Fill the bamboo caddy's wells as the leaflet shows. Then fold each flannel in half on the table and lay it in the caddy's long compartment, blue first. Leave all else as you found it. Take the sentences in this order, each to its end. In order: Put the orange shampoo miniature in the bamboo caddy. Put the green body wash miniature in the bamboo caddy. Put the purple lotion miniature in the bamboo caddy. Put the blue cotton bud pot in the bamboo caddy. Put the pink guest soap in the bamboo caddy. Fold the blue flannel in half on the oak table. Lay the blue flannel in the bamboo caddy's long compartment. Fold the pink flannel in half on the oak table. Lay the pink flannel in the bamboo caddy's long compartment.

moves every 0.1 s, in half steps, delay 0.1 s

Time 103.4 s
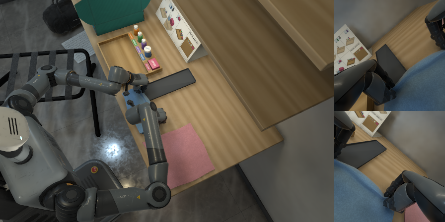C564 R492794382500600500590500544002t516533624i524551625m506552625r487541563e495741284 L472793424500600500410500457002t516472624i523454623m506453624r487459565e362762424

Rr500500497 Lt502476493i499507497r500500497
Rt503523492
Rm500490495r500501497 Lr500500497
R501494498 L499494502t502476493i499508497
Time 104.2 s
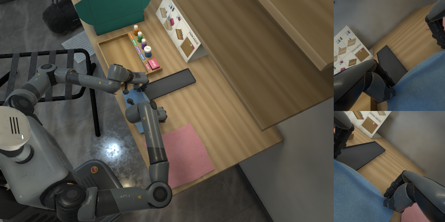C564 R492787381500600500590500543002t516533624i524550625m506552625r487542557e496737284 L471786424500600500410500456001t517469624i524451624m506453624r487459558e362758426

R495450496 L494450498
R499470497 L498470499r500499499
R498488499
L500498500
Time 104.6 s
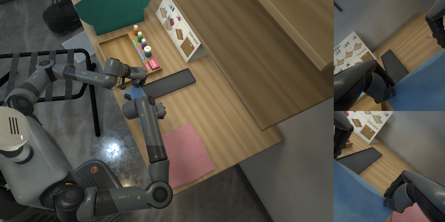C564 R490777380500600500590500543002t516533624i524550625m506552625r486543556e496734284 L470778423500600500410500456001t517469624i524451624m506453624r486457556e362755428

hold
hold
hold
R494480498 L493480497
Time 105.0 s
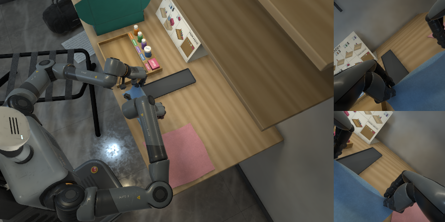C564 R490777380500600500590500543002t516533624i524550625m506552625r486543556e496734284 L470777423500600500410500456001t517469624i524451624m506453624r486457556e362755428

R485454494 L485454494
R478428489 L476428491
R471412491e503470508 L469412492
R461416511502500501500 L461414511e483462515
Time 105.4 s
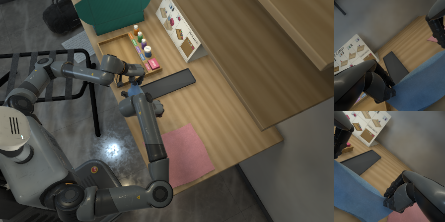C564 R487766379500600500590500543002t516533624i524550625m506552625r486543556e496728285 L466766422500600500410500456001t517469624i524451624m506453624r486457556e362751430

R451428537505500504500 L451428537
R447456565507500505500 L444456566
R445486582509500504500m500490495e478500579 L443486585
R446496590511500504500e473508582 L444496594
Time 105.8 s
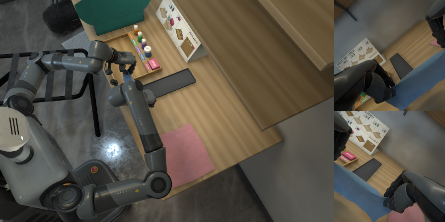C564 R476753389498600504590500543002t516533624i524550625m506552625r486543556e493724299 L456753431500600501410500456001t517469624i524451624m506453624r486457556e351745431

R448500589511500504500 L447500591
R448500589511500504500 L446500590
R449498587511500504500 L444498590
R448500589513500505500 L446500590
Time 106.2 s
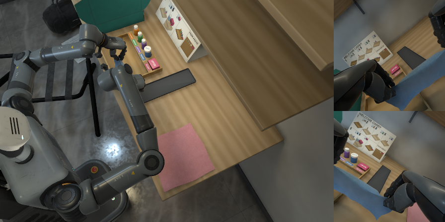C564 R463753411494599512590500543002t516533624i524550625m506551625r486543556e485724316 L442753454500600500410500457001t517469624i524451624m506453624r486457556e340743430

R448500589516500504500e455504562 L446500590
R448500589521502502500e452506557 L446500590
R447500587524504499500e449492553 L446500589
R447500587527504498500e449466549 L446500589
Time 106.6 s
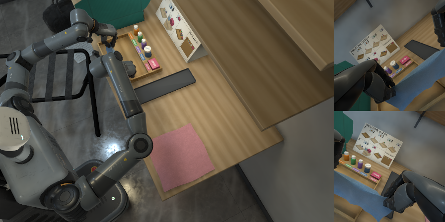C564 R452753428492597523591497542002t516533624i524550625m506551625r486543556e473723329 L432753471500600500410500457001t517469624i524451624m506453624r486457556e334741429

R450504586527504496500e444464545 L447506587
R462520571525504497500e452476535 L461524573
R478542551518502498500e464498527 L477544553
R500554532e482516514 L497554531
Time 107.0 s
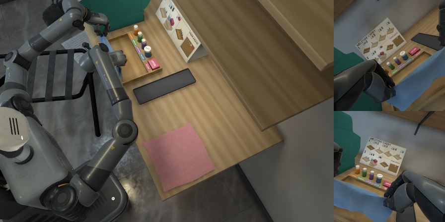C564 R442756445495592539592489538002t516533624i524551625m506551625r486543556e463718337 L422756489500600500410500457001t517469624i524451624m506453624r486457556e334741429

R514562514504500500500 L512562513
R528560511 L527560508
R539558515 L537558515
R546554520 L546552520
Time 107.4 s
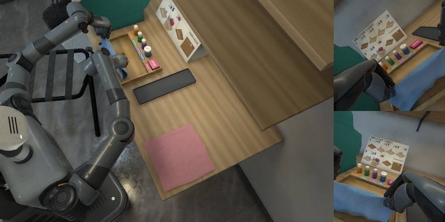C564 R446769450495591542592487538001t516533624i524551625m506551625r486543556e462724338 L425769493500600500410500457001t517469624i524451624m506453624r486457556e339746429

R548550521 L550548520500500500500
R548546521 L547546518
R544542519 L545544517
R538540517 L541540516
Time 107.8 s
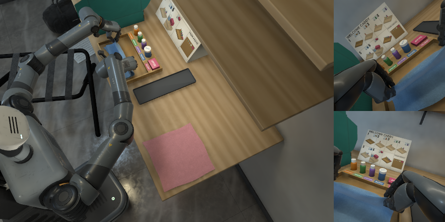C564 R456780455495591542592488538001t516533624i524551625m506551625r486543556e459729339 L436780498500600500410500457001t517469624i524451624m506453624r486457556e351749430

R537538514e484510509 L537538514502500501500
R534534513e482506508 L532534512
R527526513e477504510 L526530510
R515514506e484498509 L517516507
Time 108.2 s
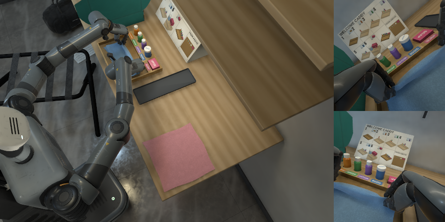C564 R464788458495591542592488538001t516533624i524551625m506551625r486543556e454731341 L443788501499600500410499456001t517469624i524451624m506453624r486457556e360751430

R504504501e496500500
Re501504498
hold
hold
